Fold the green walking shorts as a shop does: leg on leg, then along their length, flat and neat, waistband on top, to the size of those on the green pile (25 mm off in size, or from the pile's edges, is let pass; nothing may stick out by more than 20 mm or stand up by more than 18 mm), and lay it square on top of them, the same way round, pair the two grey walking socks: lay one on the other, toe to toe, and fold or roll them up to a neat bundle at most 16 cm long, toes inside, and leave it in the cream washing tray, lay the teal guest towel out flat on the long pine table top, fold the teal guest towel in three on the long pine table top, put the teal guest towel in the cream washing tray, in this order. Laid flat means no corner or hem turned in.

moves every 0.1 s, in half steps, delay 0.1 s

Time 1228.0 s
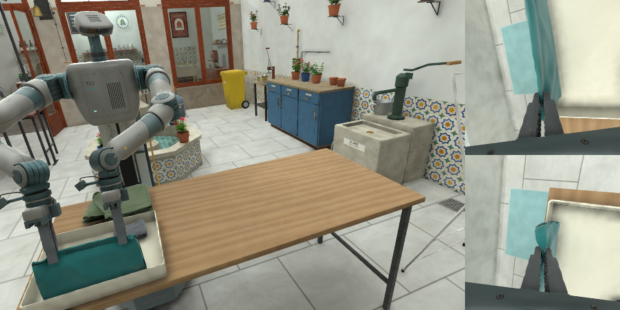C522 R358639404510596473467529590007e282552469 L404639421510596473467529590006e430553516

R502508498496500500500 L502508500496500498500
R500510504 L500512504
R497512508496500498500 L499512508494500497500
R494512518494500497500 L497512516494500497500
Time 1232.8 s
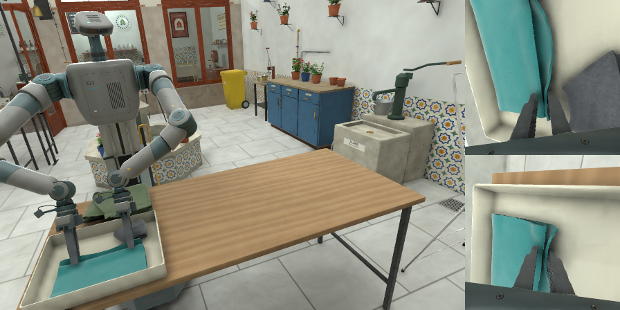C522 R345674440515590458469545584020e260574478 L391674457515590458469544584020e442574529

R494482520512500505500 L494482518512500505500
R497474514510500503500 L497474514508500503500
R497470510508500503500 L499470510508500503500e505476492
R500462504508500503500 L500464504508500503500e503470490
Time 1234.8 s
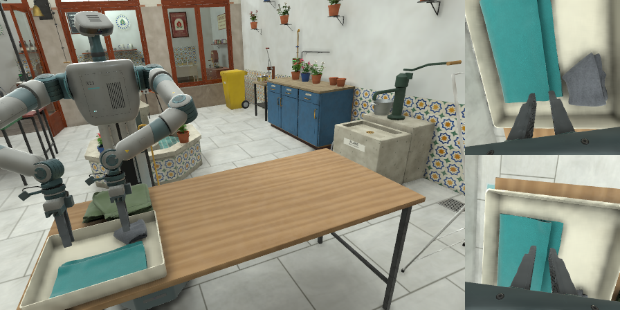C522 R345653440507598480466521592041e263556471 L391653456507598480466521592041e445558524

R502536496 L481534488502500500500
R502536496502500502500 L479534488502500500500
R504536496 L481536490502500500500
R504534496502500500500 L481536488502500502500
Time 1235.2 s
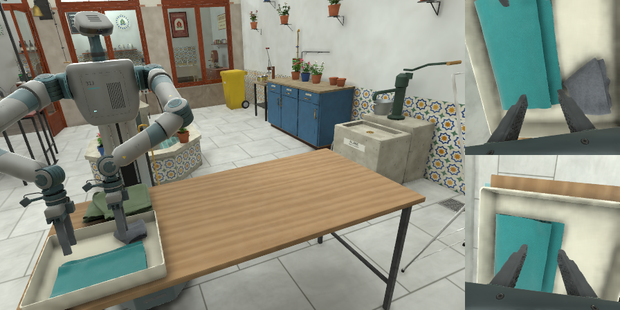C522 R346658439507598481466520592060e265560472 L388658454507598482466519592060e440562523

R504536498502500500500 L481534488e461522490
R502534498502500500500 L487534493
R502534500 L492534497500500500500
R502534502 L498534502
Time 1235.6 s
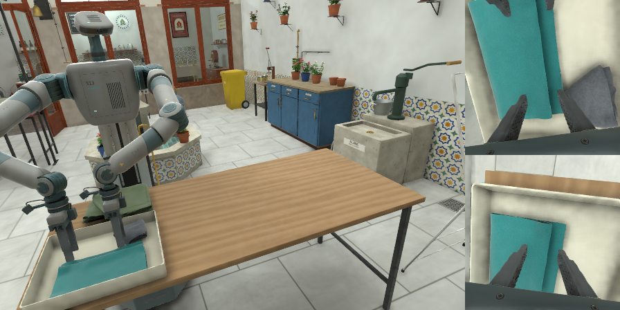C522 R346664438506598483466518592060e267563472 L385664452506598483466518592060e435565522

R502534504 L500534502
R500530504 L500530504
R499526506 L499528506
R497526506 L499524508
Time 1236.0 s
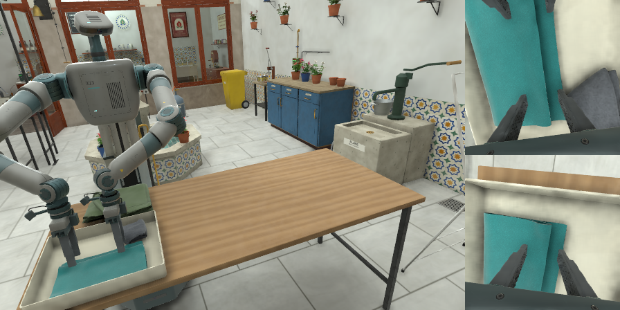C522 R346670438506598483466518592060e269566473 L384670452506598483466518592060e432569522

R499524508 L499524508
R499520506 L499522508
R502514504 L500518504
R500512504 L500514504
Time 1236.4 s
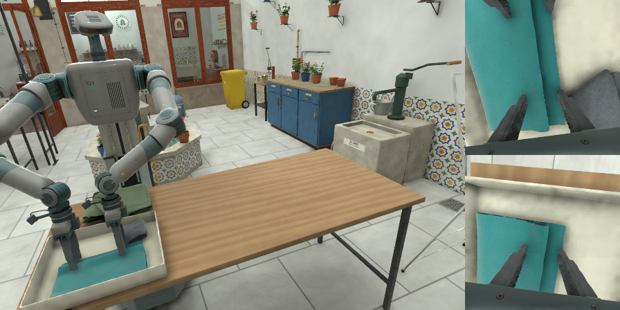C522 R346674439506598483466518592060e270569474 L384674453506598483466518592060e431572523

R500510502 L502510502
R500508502
hold
hold
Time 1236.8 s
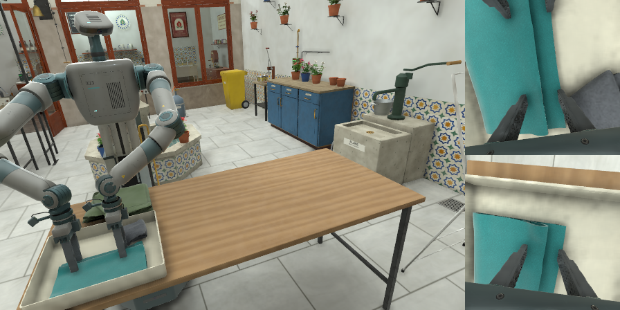C522 R346676439506598483466518592060e270570474 L384676453506598483466518592060e430573523

hold
R500502504502500500497 L500502504502500500496
R499504506502500500492 L499502506502500500491
L499502506
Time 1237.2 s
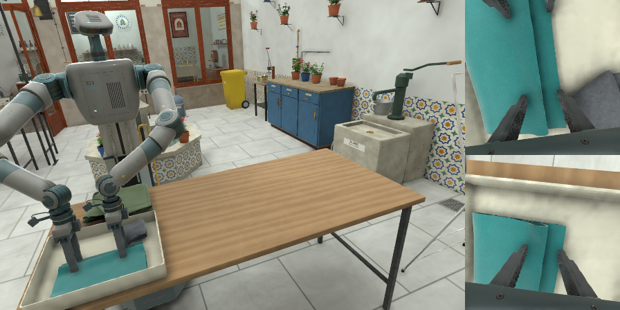C522 R346676439506598484466518592057e270570474 L384676453506598483466518592056e430573523

R499502508500500500497 L499502508500500500497
R497502510 L499502510
R497502510498500500495 L497500510498500500496
R497502510496500500500 L497500510
